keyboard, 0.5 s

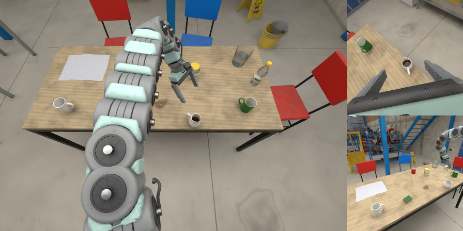R 81 641 429, 41 86 -29, -57 0 -82, 110. Base. Camera 1720, 0 91 42, 100 0 0

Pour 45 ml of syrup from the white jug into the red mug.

> f46 w1
